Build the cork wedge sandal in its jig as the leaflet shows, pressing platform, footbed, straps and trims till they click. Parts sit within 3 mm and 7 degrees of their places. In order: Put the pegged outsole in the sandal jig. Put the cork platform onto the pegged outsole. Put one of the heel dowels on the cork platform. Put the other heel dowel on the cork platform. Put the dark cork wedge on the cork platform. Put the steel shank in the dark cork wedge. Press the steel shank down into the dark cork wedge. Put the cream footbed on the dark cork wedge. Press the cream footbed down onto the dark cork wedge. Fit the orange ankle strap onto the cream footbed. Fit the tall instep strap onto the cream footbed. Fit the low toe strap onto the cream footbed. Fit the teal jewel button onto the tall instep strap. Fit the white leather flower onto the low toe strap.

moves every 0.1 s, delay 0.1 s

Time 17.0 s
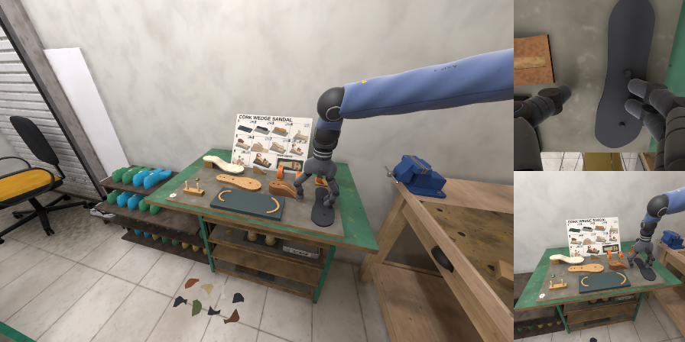C530 R555604383501600501594499467075t500450677i515548678m485548678e644491325 E491530

R504473497500499500500e504491488
R509476497500497500500e508495487
R514483496500497500500e513501487
R514494496500498500500e512504490
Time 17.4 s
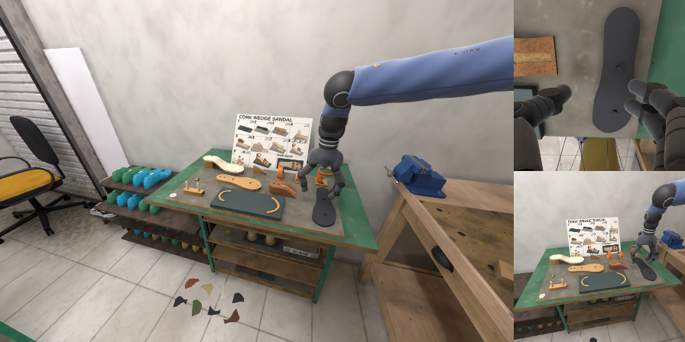C530 R559595382501600501595500470075t500450677i515548678m485547679e647488320 E491530

R510502497500498500500
R505503498
R501501498
hold
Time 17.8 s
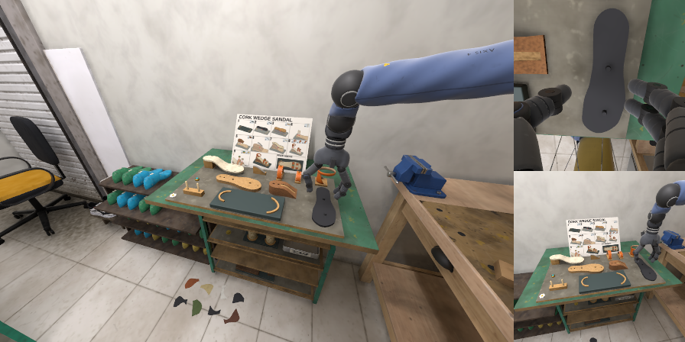C530 R562596382500600501596500472075t500450677i515548678m485547679e649489318 E491530

hold
R506503497
R512509495499500500500
R510517496
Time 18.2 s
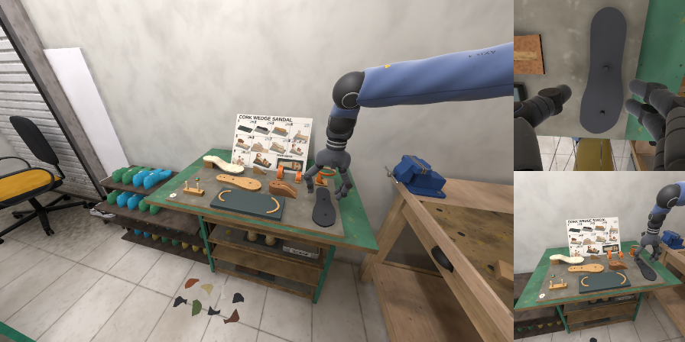C530 R565598381500600500596500472075t500450677i515548678m485547679e651491317 E491530

R503522498
R499520499
R498515499e501506504
R499506499e501503501
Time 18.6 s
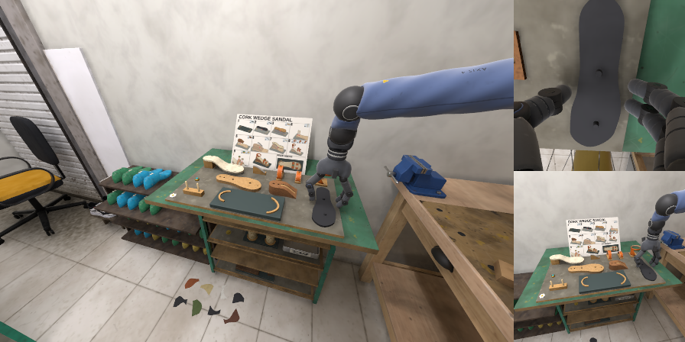C530 R566607381500600500596500472075t500450677i515548678m485547679e652495319 E491530

hold
R499499498
hold
hold
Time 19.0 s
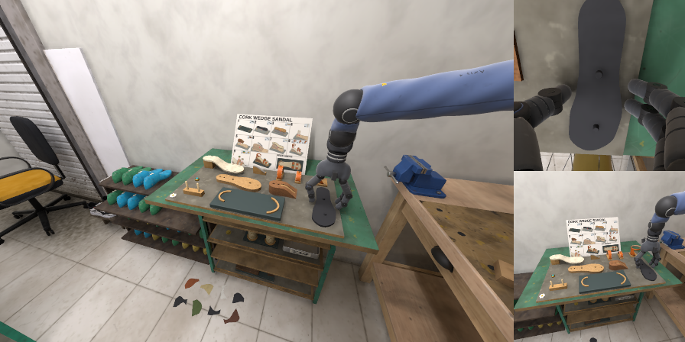C530 R566608381500600500596500472075t500450677i515548678m485547679e652495319 E491530

hold
Rt500505500i500495500m500495499
hold
Rt500505500i500495500m500495500
Rt500505500i500495500m500495500
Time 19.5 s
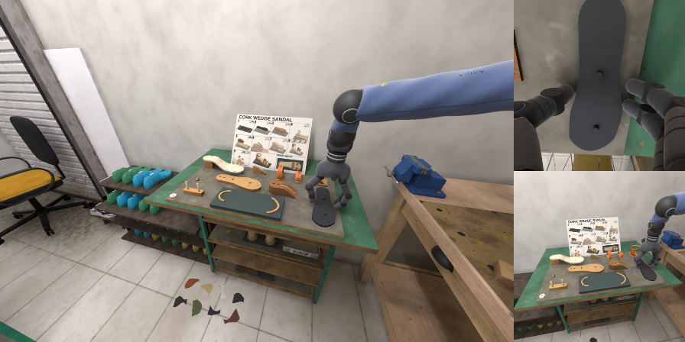C530 R566608381500600500596500472066t500455677i515544678m485543678e652495319 E491530

Rt500505500i500495500m500495500
Rt500505500i500495500m500495500
Rt500505500i500495500m500495500
Rt500505500i500495500m500495500
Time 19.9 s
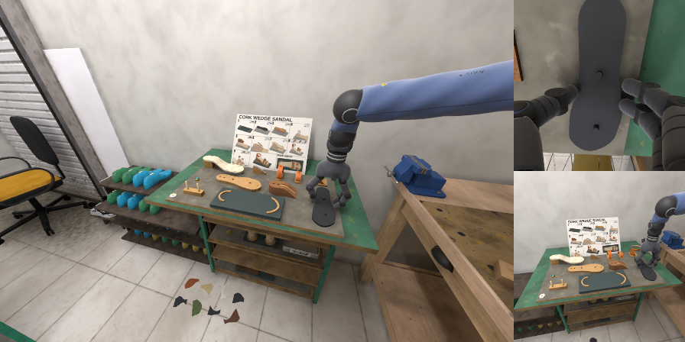C530 R566608381500600500596500472056t500460677i515538678m485539678e652495319 E491530

Rt500505500i500495500m500495500
Rt500505500i500495500m500495500
Rt500505500i500495500m500495500
Rt500506500i500495500m500494500
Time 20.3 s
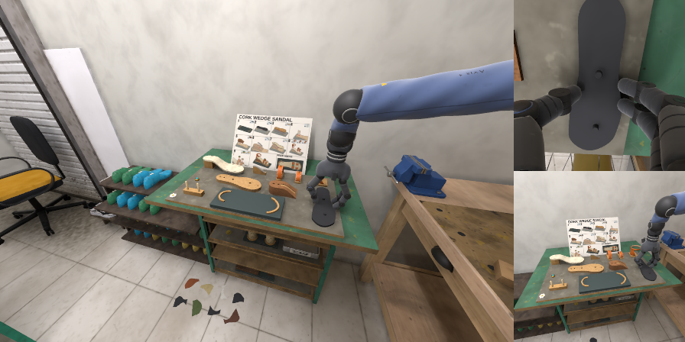C530 R566608381500600500596500472047t500465677i515532678m485537678e652495320 E491530

Ri500495500
Rt500506499i500495500m500494499
Rt500506499i500495500m500494499
Rt500501499i500501500m500494499
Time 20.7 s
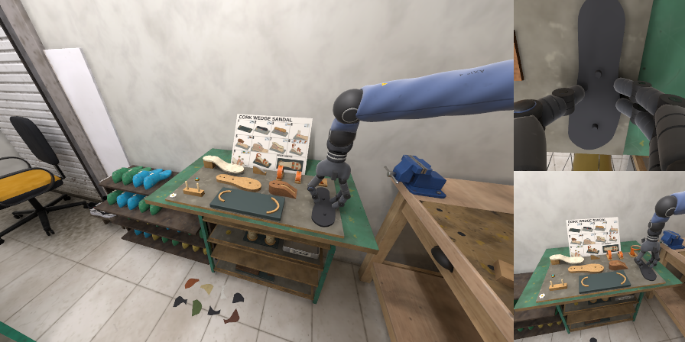C530 R566607381500600500596500472040t500469677i515528678m485535678e652495320 E491530

Rt500504499i500497499m500496499
Rt500512497i500492498m500491498
Rt500519494i500486496m500485496
Rt500521493i500485496m500484496
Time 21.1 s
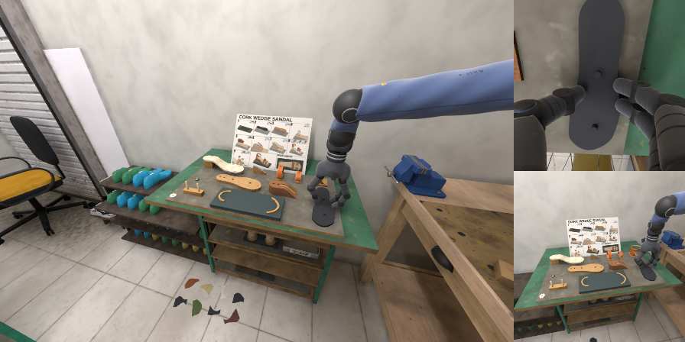C530 R566607381500600500596500472038t500470677i515528678m485534678e652495320 E491530

Ri500485495
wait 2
R499499499
R499498499
hold
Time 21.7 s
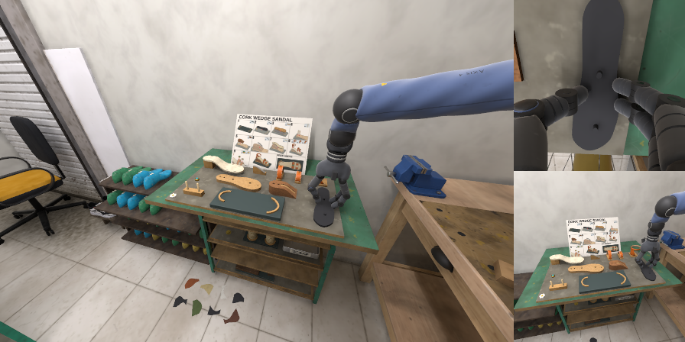C530 R566607381500600500596500472033t500474676i515526678m485532678e652495320 E491530

R499497499
R500496499
R500494499
R499492498
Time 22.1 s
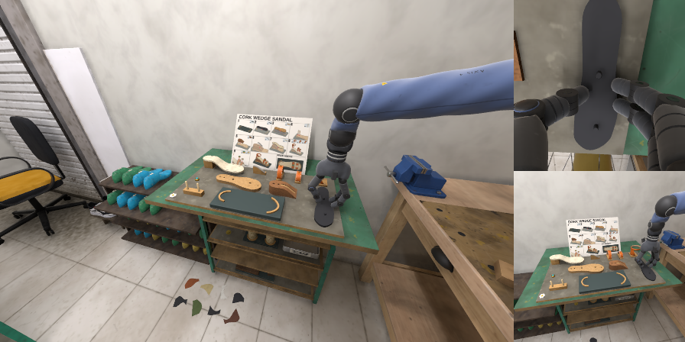C530 R566607381500600500596500472030t500475676i515525677m485530678e652495319 E491530

R499490498
R499487499
R499485500
R499486499
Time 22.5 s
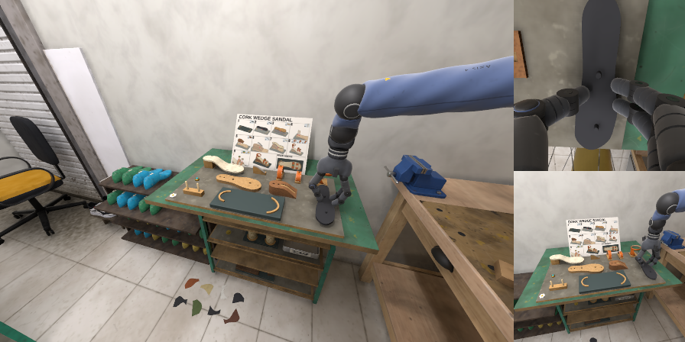C530 R566603381500600500596500472029t500475675i515524677m485530678e652493318 E491530

R499490498
R499494499
hold
hold
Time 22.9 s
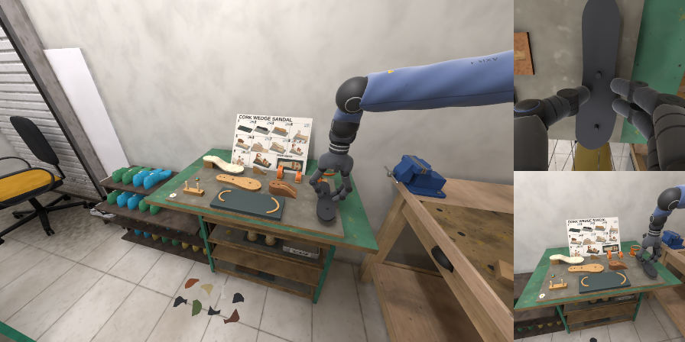C530 R566600381500600500596500472029t500476675i515524677m485530678e652492317 E491530

hold
R493489499500496500500
R484481499500491500500e489486502
R469478500500483499500
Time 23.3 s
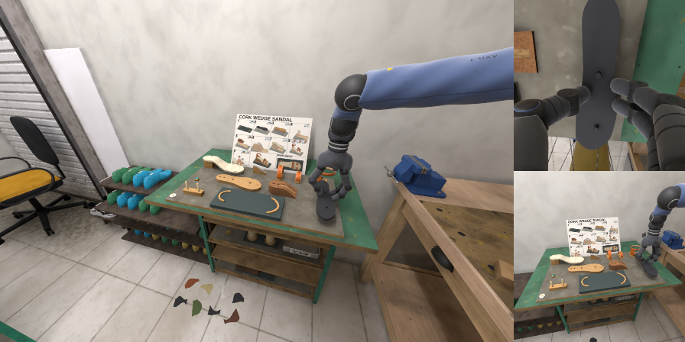C530 R563596381500600500598500478028t500476675i515524677m485529678e649489318 E491530

R457481501500476499500
R451486502499472500500e465481520
R450489502499470501500e463482520
R449492501499470501500e462484520
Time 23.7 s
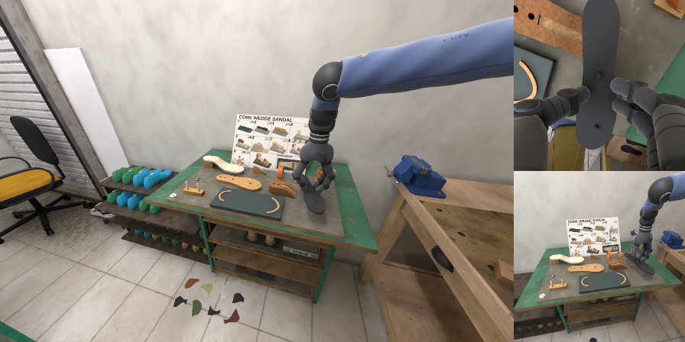C530 R544590382501600499599499517028t500476675i515524677m485529678e634479326 E491530

R448494501500470501500e461487520
R448497501500470501500e460489520
R449498501499471501500e460490520
R449500501499471501500e459492520
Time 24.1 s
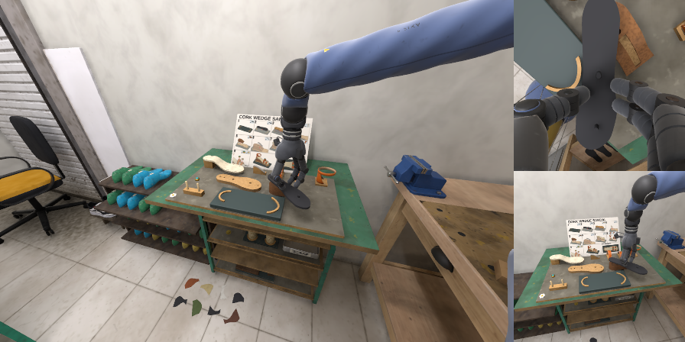C530 R522590383502600498582500558028t500476675i515524677m485529678e615473334 E491530

R449502501500470501500e458495519
R450505501500470501500e458497518
R451507501499472501500e458499517
R456511501499475501500e462502516
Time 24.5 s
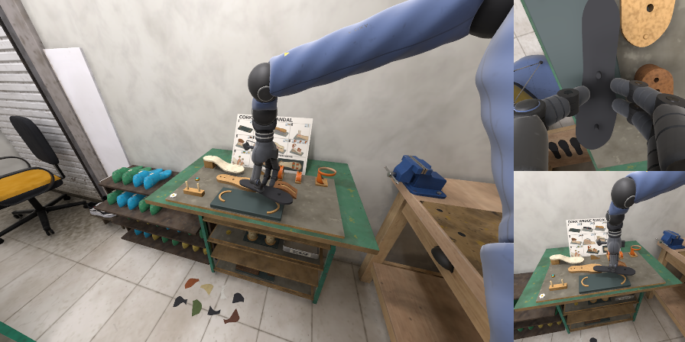C530 R501592384502600497549501587028t500476675i515524677m485529678e595470342 E491530

R464516501500479501500e469506516
R479518500500487501500e482509513
R491515500e494510510
R498509499
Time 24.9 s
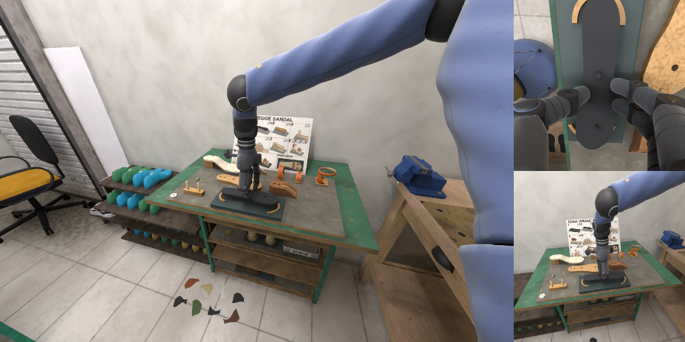C530 R491600384502600497530502595028t500476675i515524677m485529678e585472347 E491530

R500501499501500501500
hold
R499498499
hold
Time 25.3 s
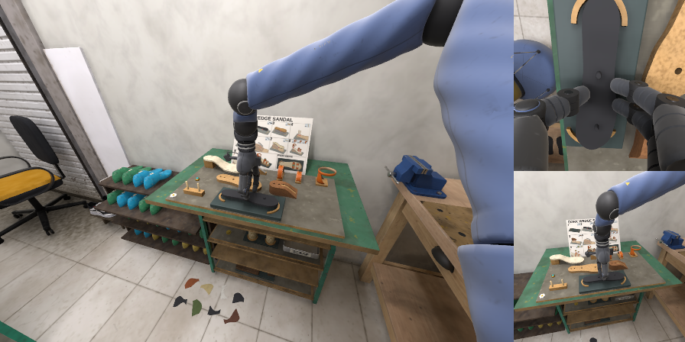C530 R491600384501600498530502595028t500476675i515524677m485529678e586472348 E491530

hold
R500499499
R500499499
hold
hold
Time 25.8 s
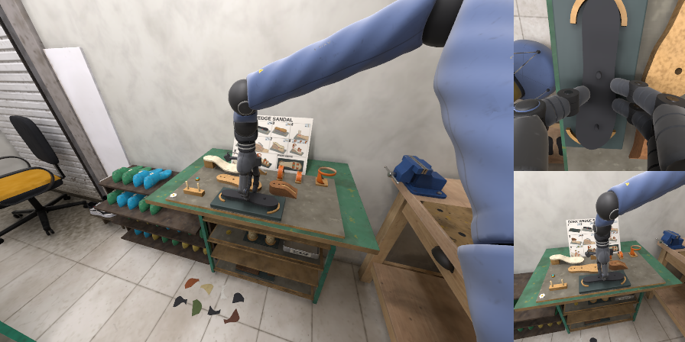C530 R491601384501600498530502595028t500476675i515524677m485529678e586473348 E491530

R500500498
R501501498499500499500
hold
R499499499
hold
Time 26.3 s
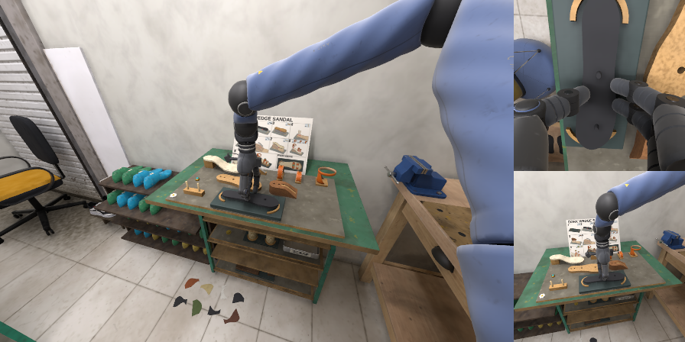C530 R491601384502600497530503595028t500476675i515524677m485529678e586473348 E491530

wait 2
R499499499
R499500499
R499501499
R499502499
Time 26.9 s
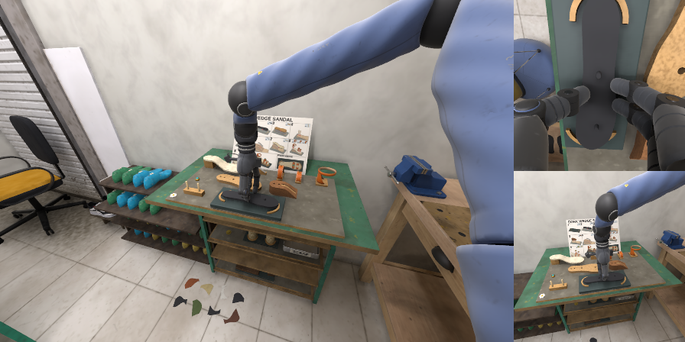C530 R491602384502600497530502595028t500476675i515524677m485529678e585473348 E491530

R499502498
R499502498
R500502499
R500503499
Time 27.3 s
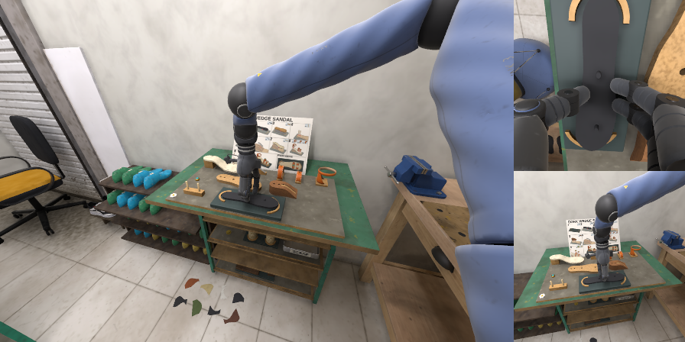C530 R491603384502600497530502595028t500476675i515523677m485529677e585474349 E491530

R500504499
hold
hold
R499500498
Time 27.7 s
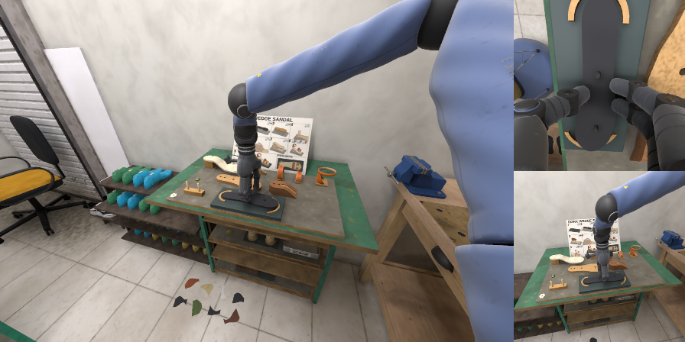C530 R491603385502600497530502595027t500476675i515523676m485528677e585474349 E491530

R499497498
R500494499
R500492499
R499493498
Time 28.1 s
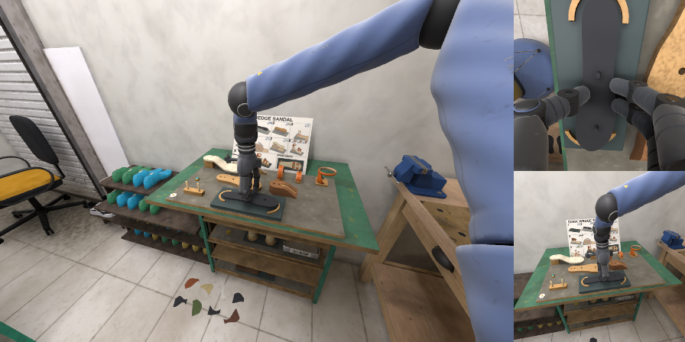C530 R491601384502600497530502595027t500476675i515523676m485529677e586473348 E491530

hold
hold
hold
R499499500500501502500
R498498500500501503500
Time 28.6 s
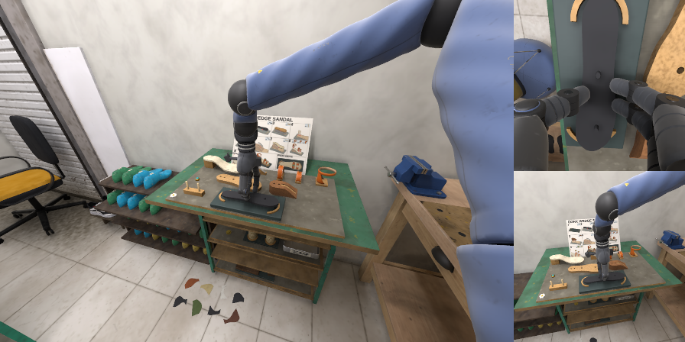C530 R491601384502600497530503595027t500476675i515523676m485529677e587473348 E491530

hold
hold
hold
R499499499
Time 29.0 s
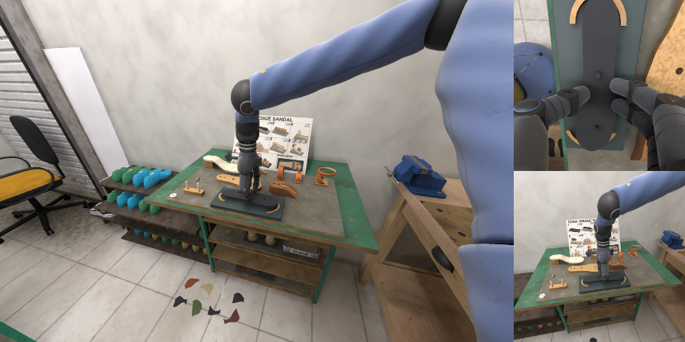C530 R491601384499600497531503595027t500476675i515523676m485529677e588474348 E491530

hold
hold
hold
R499500499
R499501499
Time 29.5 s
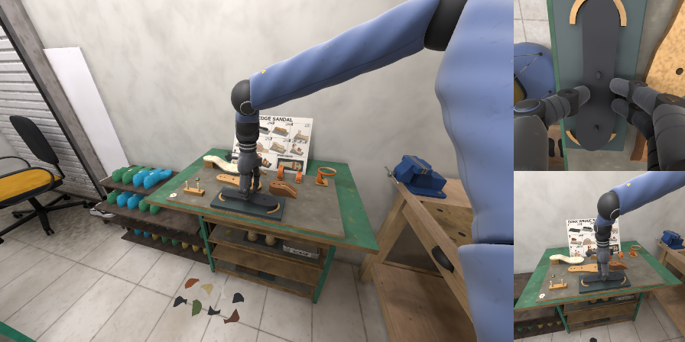C530 R491601385499600497531503595027t500476675i515523676m485529677e588474348 E491530

R499502498
R499502498
R499502499
R499502499
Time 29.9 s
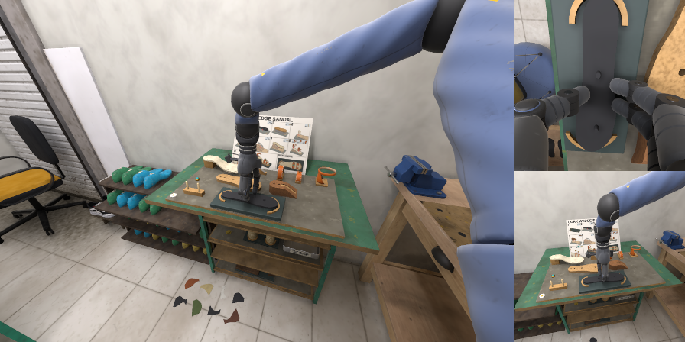C530 R491603384499600497531503595027t500476675i515523677m485529677e588475349 E491530

R499502499
hold
R500502499
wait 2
R499498499
R499495499
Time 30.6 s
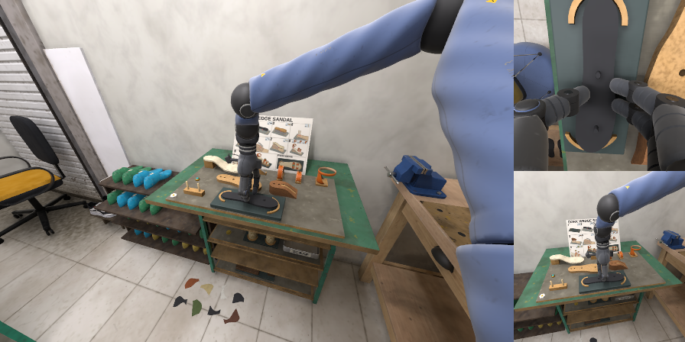C530 R491603385500600497531503595027t500476675i515523676m485528677e587475349 E491530

R499492499
R499491498
hold
hold
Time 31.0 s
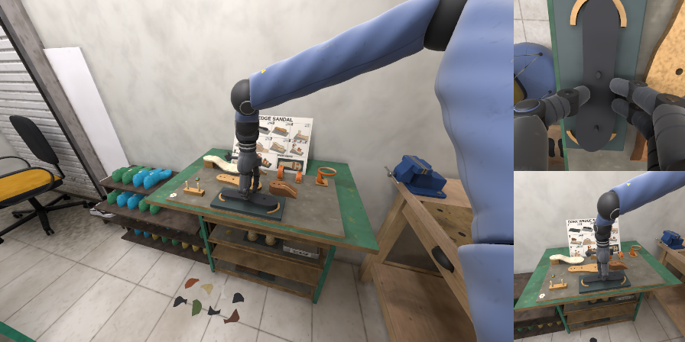C530 R491600384499600497531503595027t500476675i515523677m485529677e588474348 E491530

hold
R500499499500499501500
R500500499500499502500
R500501499
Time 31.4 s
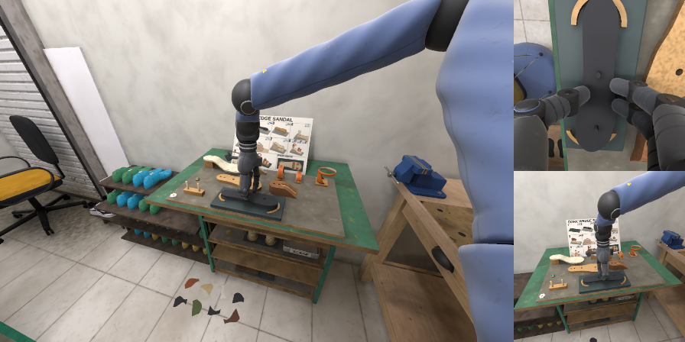C530 R491601384498600497530504595027t500476675i515523677m485529677e590475348 E491530

R500502499
R499502499
R499502499
R499502498e498500501
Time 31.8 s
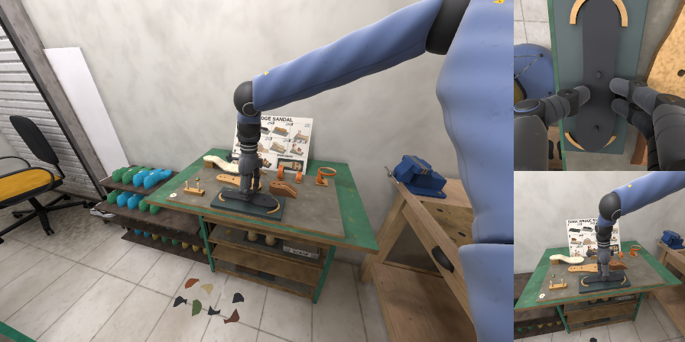C530 R491602385498600496530504595027t500476675i515523677m485529677e590476349 E491530

R499502498
R499501499
R500502499
hold
hold
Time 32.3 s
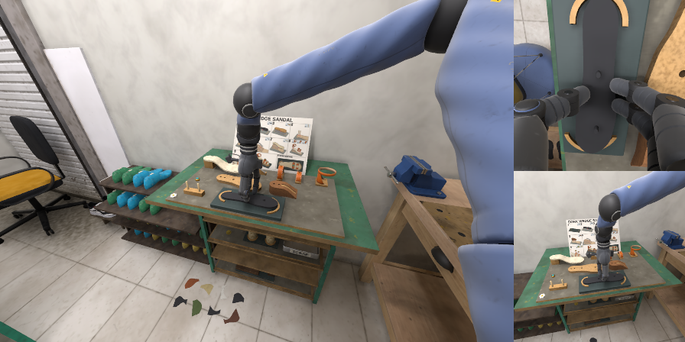C530 R491603385498600497530504595027t500476675i515523677m485529677e589475349 E491530

R499499499
R499495499
R499492499
R500491498
R500494498
